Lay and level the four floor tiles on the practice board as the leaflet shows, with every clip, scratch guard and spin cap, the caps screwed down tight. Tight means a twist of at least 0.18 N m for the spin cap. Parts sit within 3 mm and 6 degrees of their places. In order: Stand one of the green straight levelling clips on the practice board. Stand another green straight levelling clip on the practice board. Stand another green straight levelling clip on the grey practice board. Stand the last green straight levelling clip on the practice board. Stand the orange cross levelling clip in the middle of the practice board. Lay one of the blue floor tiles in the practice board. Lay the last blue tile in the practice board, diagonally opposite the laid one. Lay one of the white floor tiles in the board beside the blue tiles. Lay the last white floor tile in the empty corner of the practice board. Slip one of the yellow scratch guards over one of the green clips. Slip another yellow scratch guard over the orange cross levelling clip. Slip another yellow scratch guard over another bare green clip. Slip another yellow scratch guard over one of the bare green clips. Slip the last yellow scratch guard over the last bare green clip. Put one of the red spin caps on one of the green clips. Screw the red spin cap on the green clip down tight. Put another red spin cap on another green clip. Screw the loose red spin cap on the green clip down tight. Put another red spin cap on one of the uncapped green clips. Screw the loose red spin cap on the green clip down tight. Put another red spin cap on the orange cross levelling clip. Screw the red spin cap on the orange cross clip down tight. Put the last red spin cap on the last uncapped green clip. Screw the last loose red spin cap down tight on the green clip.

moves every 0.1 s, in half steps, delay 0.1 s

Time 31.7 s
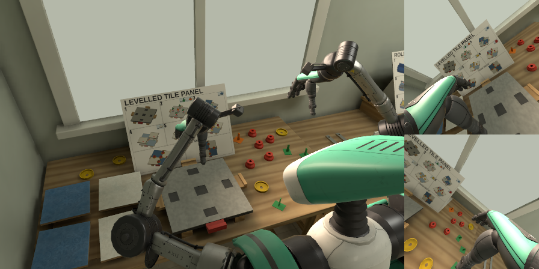C537 R581621453501600500463500593096t515488623i521606624m504606625r487607622l472604602e652631428 L495641417500600499536499407096t515512623i521394624m504394625r487393622l472396602e461650350

hold
R500492498 L500492498
R501478496e506476491 L501478496e503482496
R503460495502500500500e511456484 L503460495502500500500e507466493
R504446493e510442480 L503446495e511456494
R504446493e506446481 L503446495e515460499
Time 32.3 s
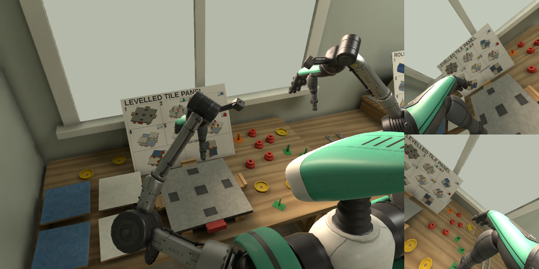C537 R582613452500600501464499593096t515488623i521606624m504606625r487607622l472604602e653623425 L496633417500600500536500407096t515512623i521394624m504394625r487393622l472396602e463644350

R500452498e505448483 L500454498e515462497
R499456504e507448483 L498456502e511460494
R499460504e507452485 L500460502e511462494
R500460502e507454485 L500460502e511462494
R500460500e507452485 L500458500e512460492
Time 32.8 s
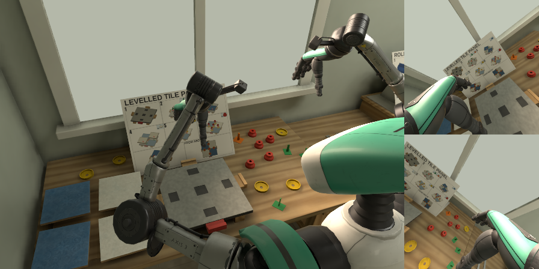C537 R582601452501600501463500593096t515488623i521606624m504606625r487607622l472604602e654609421 L496621416500600500536500407096t515512623i521394624m504394625r487393622l472396602e466633349

R500458500e507450485 L500458500e511462494
R500462502e505452487 L500462502e513464496
R499472504e507458487 L499472504e509470494
R497486505e506472491 L499486504498500500500e505480493
R499498504498500500500 L499500504e503494496
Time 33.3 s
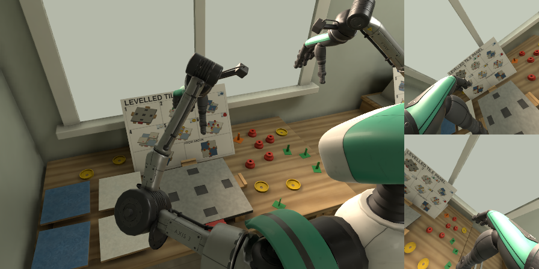C537 R582593453501600501463500593096t515488623i521606624m504606625r487607622l472604602e656598417 L496613417500600499536499407096t515512623i521394624m504394625r487393622l472396602e469625347

Le502502500
hold
hold
hold
Rm500499500
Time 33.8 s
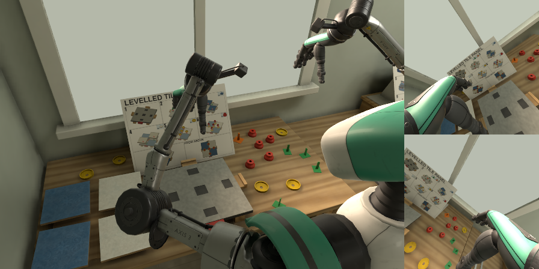C537 R582593453501600500463500593096t515488623i521606624m504606625r487607622l472604602e656597417 L495613417500600499536499407096t515512623i521394624m504394625r487393622l472396602e469625347

R498498498i498500500m500485500r500492501l500499501 L500496498
Ri496500500m500453485r500462496l502480507
Ri495500500m501445465r502437471l505448498
Rm502458453r502447450l507438471
Ri498500500m502483464r502474452l505459452
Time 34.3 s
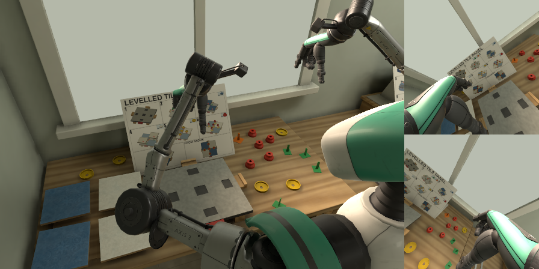C537 R581593453501600500463500593074t515488623i516605624m505548592r489544594l477552600e656597417 L495613417500600499536499407096t515512623i521394624m504394625r487393622l472396602e469625347

Rm501495483l502486462
Rm501499495r501500491l500500483
hold
R503512505500502500500t500505501i500495501m500500499r500500498l501501497
R505534513500504500500t500511501i500489501e522504494
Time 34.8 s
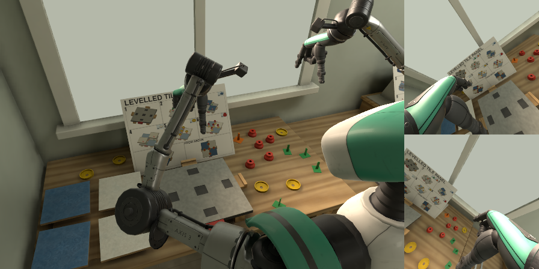C537 R582594453501600500464500593070t515489623i516604624m506544575r490540567l479539561e656598418 L495613417500600499536499407096t515512623i521394624m504394625r487393622l472396602e469625347

R508562522500508500500t500512501i500489501
R512584531500512500500t500513500i500488500
R511598535500514500500t500512500i500487500
R511600537500514502500t500513500i500487500
R511602537502514502500t500513500i500487500
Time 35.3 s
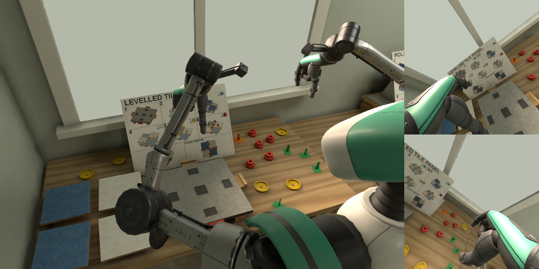C537 R584616461501600500473500596040t515509624i516583625m506544574r490540566l479539559e664606417 L495613417500600499536499407096t515512623i521394624m504394625r487393622l472396602e469625347

R513602537502514500500t500512500i500488500
R513602535500512500500t500510500i500488500
R511600535500512500500t500509500i500496500
R511600535502514500500t500503500i500496500
R511602537502514500500t500503500
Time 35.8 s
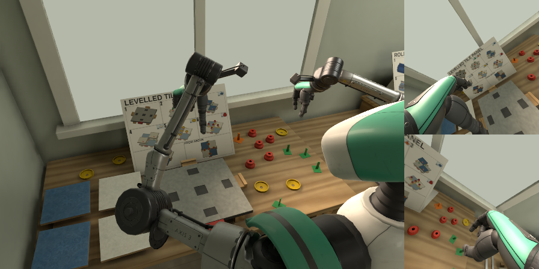C537 R587643471500600500485500599018t515524624i516570625m506544574r490540566l479539559e668616416 L495613417500600499536499407096t515512623i521394624m504394625r487393622l472396602e469625348

R511602537500514500500
R513602535500514500500t501511497i501489497m500500498r500500498l500500499
R513600535502514500500t500501500i500499500m500500501r500501500l500500501
R513600535502514500500t500508498i500493498m500500499r500500499l500500499
R510590533502512500500t499496501i499505501m500500501r500500501l500500501
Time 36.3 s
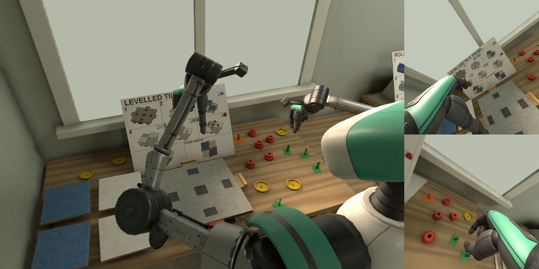C537 R590670480500600500498500600010t515529623i516564624m506543574r490540565l479539559e667626416 L495613417500600499536499407096t515512623i521394624m504394625r487393622l472396602e469625348

R507574526502510500500
R505548517
R503520507
hold
R500498498
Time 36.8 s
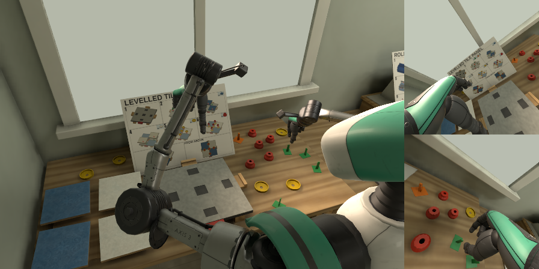C537 R591681484500600501502499600014t515526624i515567625m506544574r490540566l478539560e665629416 L495613417500600499536499407096t515512623i521394624m504394625r487393622l472396602e469625348

hold
R500510500
R498528500498496500500
R496544499498492500500
R498550500500492500500
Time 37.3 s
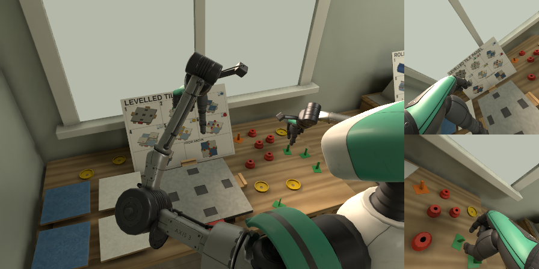C537 R591686484500600500499500600014t515526624i515567625m506544574r490540566l478539560e665631416 L495613417500600499536499407096t515512623i521394624m504394625r487393622l472396602e469625348

R498546500
R500542498500498500500
R500528498
R500514498
hold
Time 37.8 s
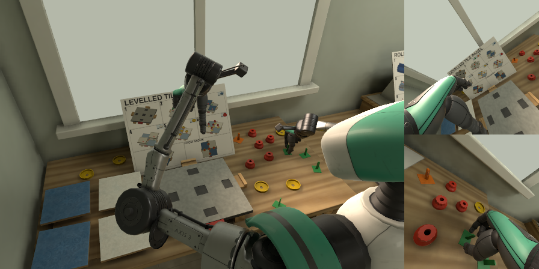C537 R591695484500600500497500600014t515526624i515567625m506544574r490540566l478539560e665634416 L495613417500600499536499407096t515512623i521394624m504394625r487393622l472396602e469625348

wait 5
R500498500
hold
R500498500
hold
Rt500502500i499499500
Rt500504500i499497500
hold
Rt500504500i500497500
Rt500503500i500496500
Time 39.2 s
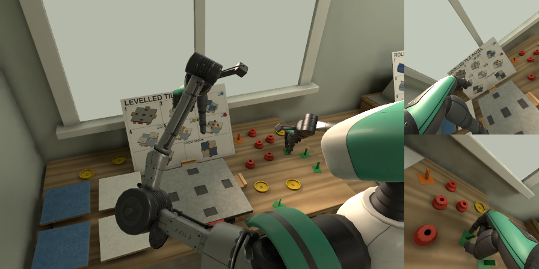C537 R590695484500600500497500600009t515530624i515565625m506544574r490540566l478539560e665634416 L495613417500600499536499407096t515512623i521394624m504394625r487393622l472396602e469625348

Rt500503500
Rt500503500i500496500
Rt500503500i500496500
Rt500503500i500496500
Rt500503500i500496500
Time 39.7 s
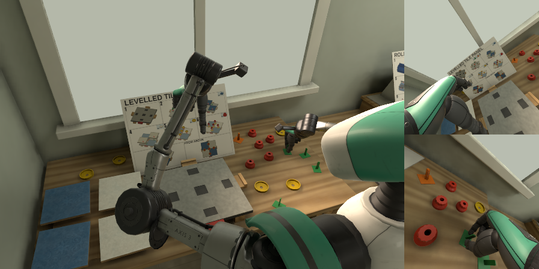C537 R590695484500600500497500600001t515535624i516559625m506544574r490540566l478539560e665634416 L495613417500600499536499407096t515512623i521394624m504394625r487393622l472396602e469625348

Rt500503500i501496500
Rt500503500i501496500
Rt500504500i501496500
Ri500496500
Ri500496500
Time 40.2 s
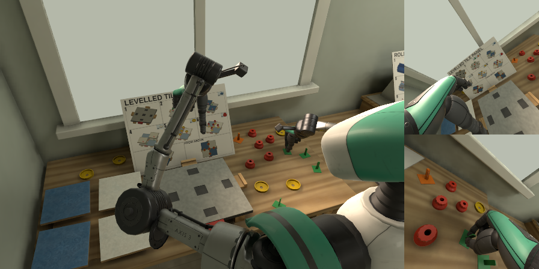C537 R590695484500600500497500600000t515539624i517554626m506544574r490540566l478539560e665634416 L495613417500600499536499407096t515512623i521394624m504394625r487393622l472396602e469625348

Rt500503499i500496499m500500499r500500499l501500499
Rt501505498i501495497m500500497r500500497l501500497
Rt501507498i501494498
Ri501494498m500500497r500500497l500500497
Ri501493498m500500497r500500497l500500498
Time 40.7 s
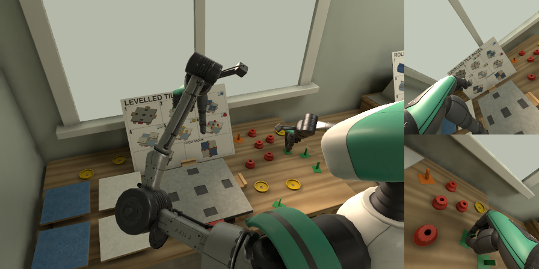C537 R590695484500600500497500600000t515540624i516553626m506544571r490540563l479539557e665634416 L495613417500600499536499407096t515512623i521394624m504394625r487393622l472396602e469625348

R500494500m500500497l500500498
R500470500
R497446495t500506498m500500497r500501498l500501498
R472438476500496500500e499474506
R444444454500492500500
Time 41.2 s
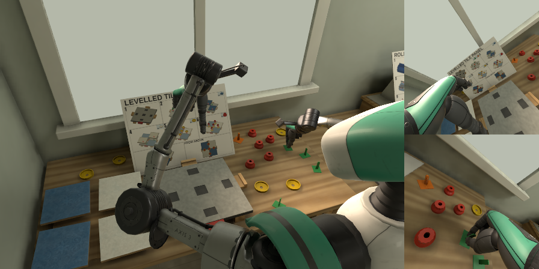C537 R589686482500600500496500600000t515540624i516553626m506544567r490541560l478540554e665631416 L496613417500600499536499407096t515512623i521394624m504394625r487393622l472396602e469625348

R423462438500490500500
R414482430500490500500
R409492427500490500500
R409494425498490500500
R409492425498488500500
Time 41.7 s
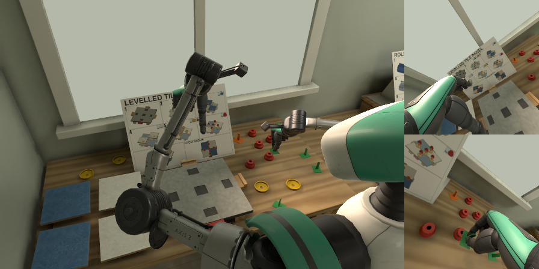C537 R567681464500600500487500599000t515540624i516553626m506544566r490541559l478540554e654631420 L495613417500600499536499407096t515512623i521394624m504394625r487393622l472396602e469625348

R411492425500488500500
R409492425500490500500
R409492425500490500500
R411492427500488500500
R411492427500488500500
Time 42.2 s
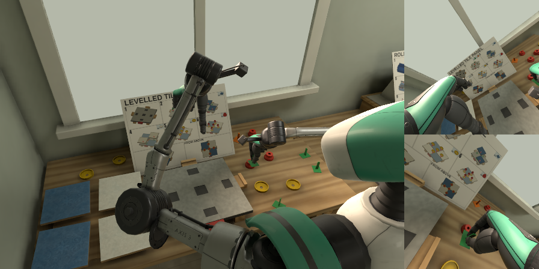C537 R543679445500600500477500597000t515540624i516553626m506544566r490541559l478540554e635631423 L495613417500600499536499407096t515512623i521394624m504394625r487393622l472396602e469625348

R411492425500490500500
R412492427500490500500
R427494438500490502500
R442494452500492502500
R469496473
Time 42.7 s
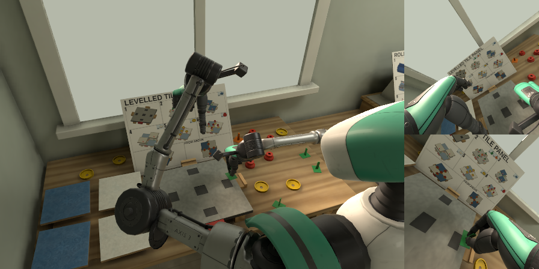C537 R523677428500600500469500595000t515540624i516553626m506544566r490541559l478540554e615631420 L495613417500600499536499407096t515512623i521394624m504394625r487393622l472396602e469625348

hold
hold
R502500500
hold
hold
R500504498506502499500
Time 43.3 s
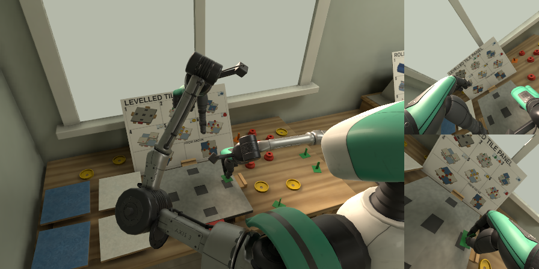C537 R521677427499600500469500595000t515540624i516553626m506544566r490541559l478540554e614631420 L495613417500600499536499407096t515512623i521394624m504394625r487393622l472396602e469625348

R502510498512506500500
R502518498518508500500
R502522498521510498500
R501520496518510500500e479492494
R502516498515508499500e482486496
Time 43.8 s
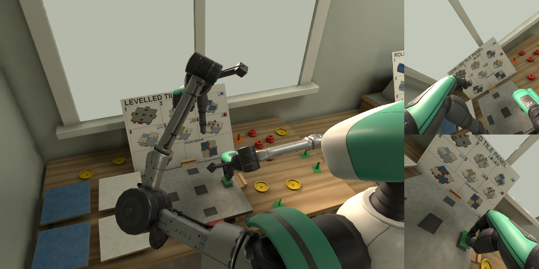C537 R522681427500599513475487596000t515540624i516553626m506544566r490541559l478540554e611631418 L495613417500600499536499407096t515512623i521394624m504394625r487393622l472396602e469625348

R502512500508504500500e490492498
R502512500
R500508500
R498506498
R497504495
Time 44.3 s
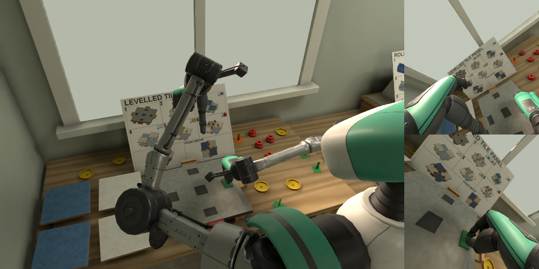C537 R522684427501598518477482596000t515540624i516553626m506544566r490541559l478540554e609630418 L495613417500600499536499407096t515512623i521394624m504394625r487393622l472396602e469625348

R497502493
R498502491
R498502491498500500500
R499502496493500505500
R502502500486500509500t502504499r500501500
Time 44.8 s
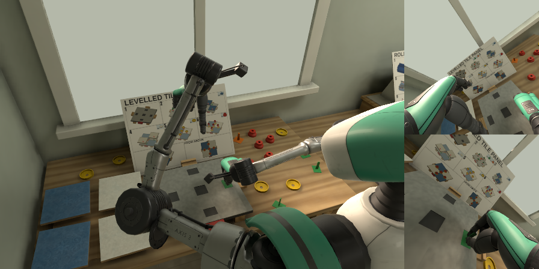C537 R521684426501598518477483596000t514541624i516554626m506544566r490541559l478540554e609631418 L495613417500600499536499407096t515512623i521394624m504394625r487393622l472396602e469625348

R502502500488500508500
hold
hold
R498500498t501503499i501494498
Rt500501500i500498500
Rt500499500i500501500
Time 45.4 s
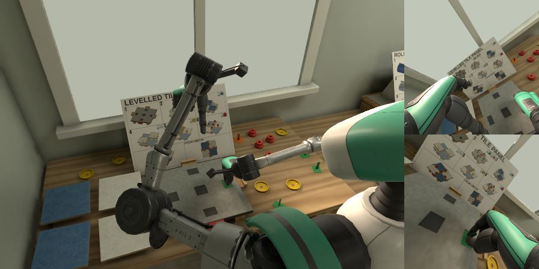C537 R522685426497599512478488597000t514541624i516554626m506544566r490542559l478540554e611631419 L495613417500600499536499407096t515512623i521394624m504394625r487393622l472396602e469625348

Rt500498500i500501500
Rt500497500i500502500
Rt500497500i499504500
Rt501494500i499509499m500500501r500500501l500500501
Rt501489500i499516498m500500504r500499503l501499502
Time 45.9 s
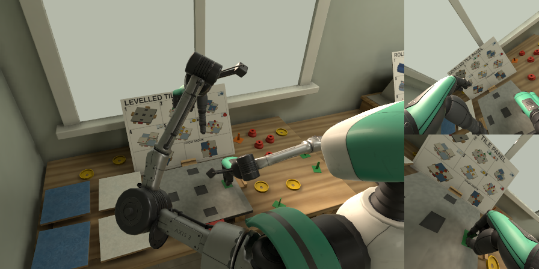C537 R521685426497599511478488597000t514538624i516555627m506544566r490542559l478540554e611631418 L495613417500600499536499407096t515512623i521394624m504394625r487393622l472396602e469625348

Ri499516498m500500506r500498503l501498503
Ri499507499m500500505r500498503l501498503
Rt500496501m500499503r500499503l500500502
Rt500497501i500497501m500500502l500500502
Rt500497501m500500502r500500502
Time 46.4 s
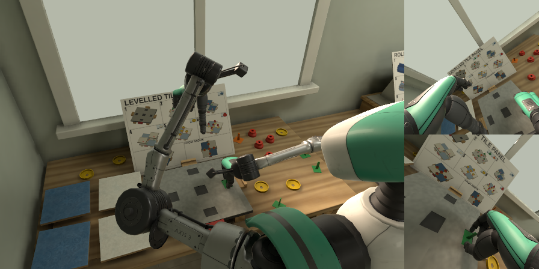C537 R521685426497599511478488597013t515528624i515569625m506543573r490539564l479539558e611631418 L495613417500600499536499407096t515512623i521394624m504394625r487393622l472396602e469625348

Rt500496500i500498500
R502498500r500501501l500501501
R502486502498500502500
R503470507495500503500t500498501
R503456507495500503500t500501500
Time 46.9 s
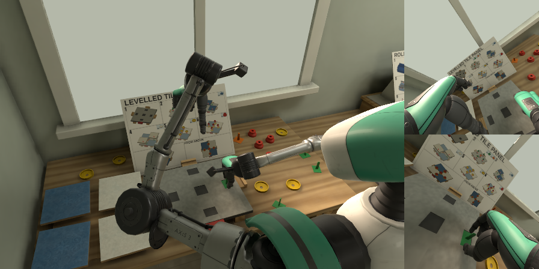C537 R522682426495599510478489597016t515524624i515567625m507543574r490540566l479539559e612630419 L495613417500600499536499407096t515512623i521394624m504394625r487393622l472396602e469625348

R504448503495500503500t500502500
R502450500
R500460500
R500478500
hold
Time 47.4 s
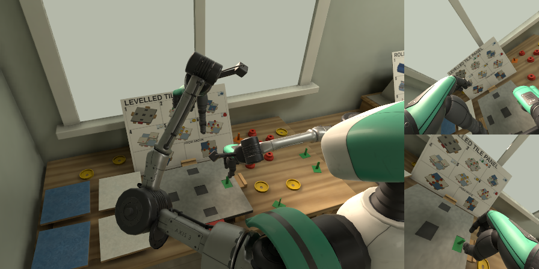C537 R522671427494600508478491597014t515526624i515567625m507543574r490540566l479539559e614625420 L495613417500600499536499407096t515512623i521394624m504394625r487393622l472396602e469625348

R500498500
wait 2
Li499500500m500507500r500502500
Li497500500m500533494r500520501l501508504
Li495500500m501555473r501551487l503537506
Li495500500m502551457r502562458l507561486
Lm502528461r502542447l506553460
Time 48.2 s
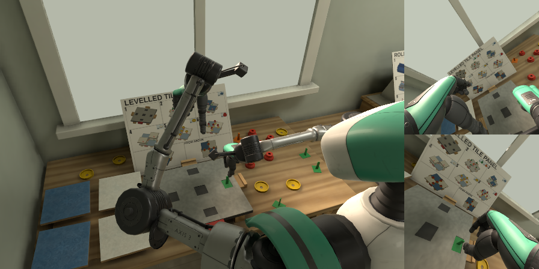C537 R522671427494600508478491597014t515526624i515567625m507543574r490540566l479539559e614625420 L495613417500600499536499407079t515512623i517395624m504440609r488432616l474421609e469625348

Lm501508478r502515462l505527456
Lm500503492l501504474
Lm500500494l500500491
Lm500500496r500500498
Lr500500498l500500498
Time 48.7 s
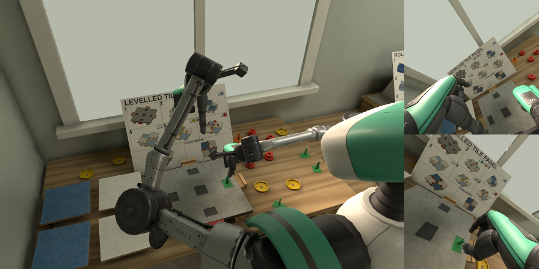C537 R522671427494600508478491597014t515526624i515567625m507543574r490540566l479539559e614625420 L495613417500600499536499407072t515512623i515395624m506457575r490460569l479461563e469625348

Lr500500498l500500498
R506498501500498500500 Lt500497501i500509502r500500498l500499497
R523490509500494500500 Lt500491502i500514502
R545482519498488500500 Lt500489501i500516501l500500499
R567474530498482498500 Lt500489500i500512500
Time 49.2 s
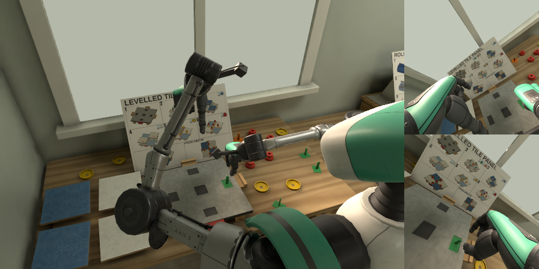C537 R526669429494600507474491596014t515526624i515567625m507543574r490540566l479539559e620624422 L495613417500600499536499407057t515504625i515408626m506457574r490460566l479461560e469625348

R582470537498480498500 Lt500490500i500511500
R590466540496478497500e613490506 Lt500489500i500512500
R590464540496476497500 Lt500488500i500512500
R590466538496476497500 Lt500489500i500512500
R590464538496478497500 L504504499t500490500i500505500
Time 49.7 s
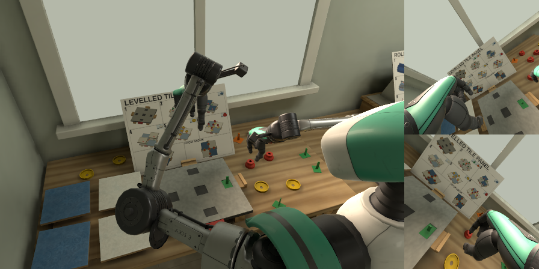C537 R549661439495600504455494589014t515526624i515567625m507543574r490540566l479539559e648621423 L495613417500600499536499407031t515487625i515426626m506457574r490460566l479461560e469625348

R590464540496478497500 L523520498500494500500t500491500i500506500e492496488
R590464540497476495500 L544540496500490500500t500491500e489486482
R590464540499476496500 L562558494500486500500t500498499i500506499e491482484
R590466538498478498500 L577570493502484500500t501488497i502516496m500500498r500499498l500499498e495484493
R590468538496478497500 L583576492502482500500t500496500i500501500m500499500r500499500l501500500e501478504
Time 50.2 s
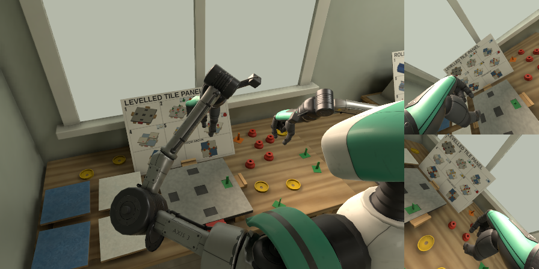C537 R573652449497600502437497578014t515526624i515567625m507543574r490540566l479539559e673618413 L508625416500600499544500410015t515476624i516436624m506457574r490460565l478461559e467622345

R586466540498478498500 L583578492500480500500t500494499i500504499m500500499l500500499e507474516
R571472533498482498500 L583578492500480498500t501487497i501509497m500500498r500500498l500500498e517470528
R553480523498486498500 L583578492500482498500t499502501i499495501m500500501r500500501l500500501e522470535
R528490512 L583578492500482498500t499505502l500500501e532466545
L583578492500482498500e542462553
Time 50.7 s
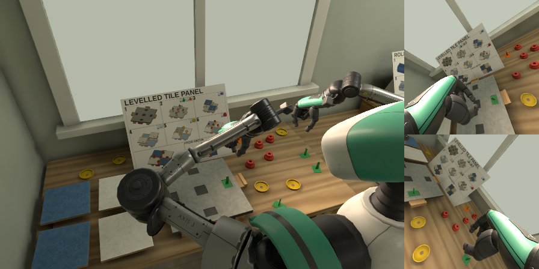C537 R589646456499600500427499568014t515526624i515567625m507543574r490540566l479539559e683617406 L530646414500600500559500420009t515471624i516436625m506456574r490460566l479461559e472615352

L583578492500482500500e551460559
L583576492500482500500t500501500e563462564
R500498500 L583576492500480498500e575462564
L583578492500480498500e586462562
L583576492500482500500e594484562
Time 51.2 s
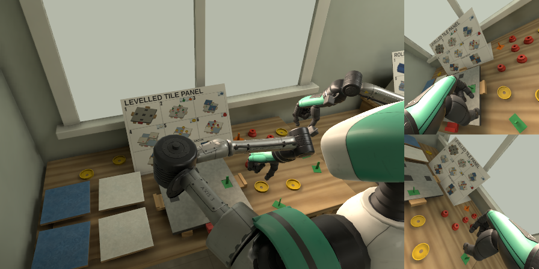C537 R589646456499600500427499568014t515526624i515567625m507543574r490540566l479539559e683617406 L551666412500600500573500431014t515474624i515433625m506456574r490459566l478461560e490605369

L579574491500482500500e591518557
L567564493500484498500e575534543
L550548496500488498500
L527524497
hold
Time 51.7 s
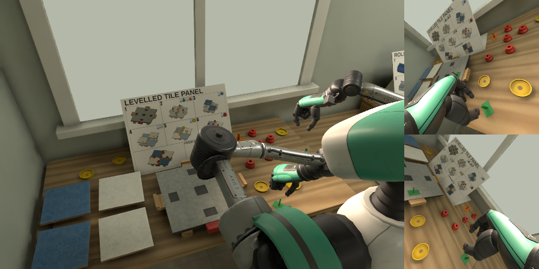C537 R589646456499600500427500568014t515526624i515567625m507543574r490540566l479539559e683617406 L567681411499600500580500441014t515474624i515433625m506456574r490459566l478461560e508610379

hold
hold
L498520500
L496542499500498500500
L496552499
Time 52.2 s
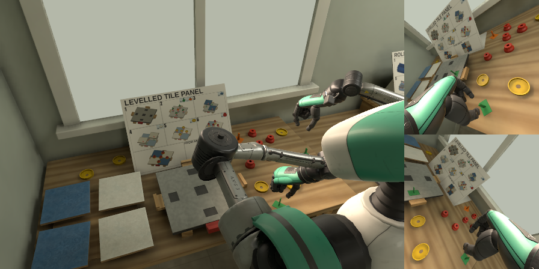C537 R589646456499600500427499568014t515526624i515567625m507543574r490540566l479539559e683617406 L566685411500600500581500441014t515474624i515433625m506456574r490459566l478461560e508612379

L496550499500498498500
L496546499
L498538500
L500522500
hold
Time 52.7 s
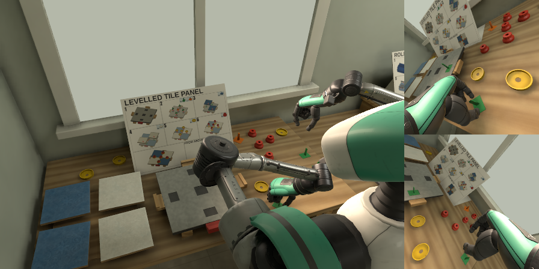C537 R589646456499600500427499568014t515526624i515567625m507543574r490540566l479539559e683617406 L566696411500600500581500442014t515474624i515433625m506456574r490459566l478461560e508618380

hold
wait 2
Lt500497500i500503500
Lt500494500i500505500
Li500505500
Lt500495500i500506500
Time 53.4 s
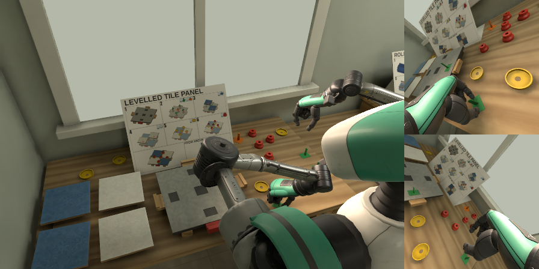C537 R589646456499600500427499568014t515526624i515567625m507543574r490540566l479539559e683617406 L566696411500600500581500442007t515469624i515437626m506456574r490459566l478461560e508618380

Lt500496500i500506500
Lt500496500i501506500
Lt500495500i501506500
Lt500495500i501506500
Lt500495500i501506500
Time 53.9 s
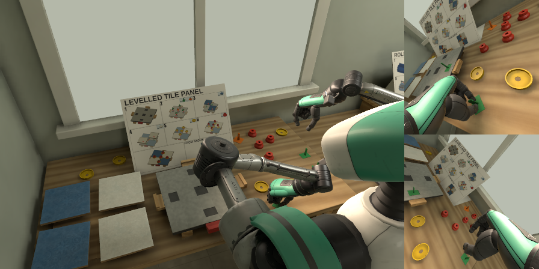C537 R589646456499600500427499568014t515526624i515567625m507543574r490540566l479539559e683617406 L566696411500600500581500442000t515462625i516445626m506456574r490459566l478461560e508618380

Lt500495500
Lt500497499i500504499
Lt501494497i501507497m500500497r500500497l501500498
hold
Lt501492498i502508498m500500497l501500497
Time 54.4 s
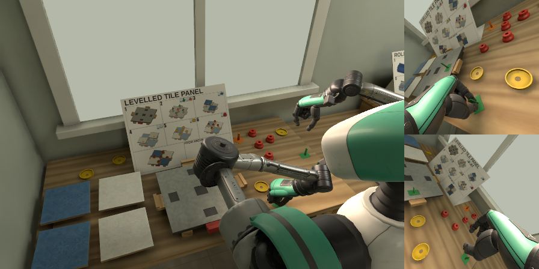C537 R589646456499600500427499568014t515526624i515567625m507543574r490540566l479539559e683617406 L566696411500600500581500442000t515461624i517448625m506456572r491459564l479461558e508618380

Lt501493498i501507498m500500497r500500497
Lm500500497l500500498
hold
Lm500500497r499499498l500499498
L500496500
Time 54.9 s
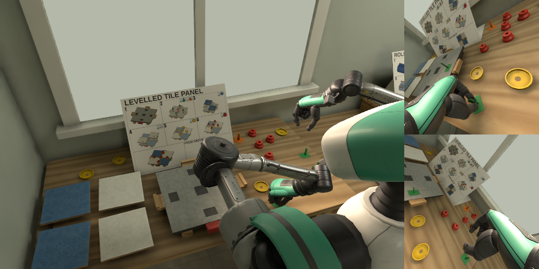C537 R589646456499600500427499568014t515526624i515567625m507543574r490540566l479539559e683617406 L566696411500600500581500442000t515461624i517448626m506456568r490459561l479461555e508618380

L500474500e500480500
L498446500500498500500
L480424508500492500500
L458414518500484500500
L433422527500476500500
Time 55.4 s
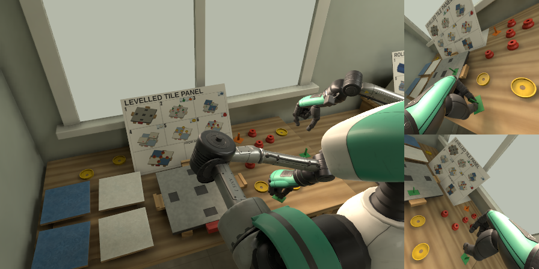C537 R589646456499600500427499568014t515526624i515567625m507543574r490540566l479539559e683617406 L562681413501600500584500446000t515461624i517448626m506456567r490459560l479460554e504611378

L416438532500470502500e458454473
L405458538500466502500e465434469
L402470542500464500500e471442470
L400482543500462500500e471468474
L396494542500462502500
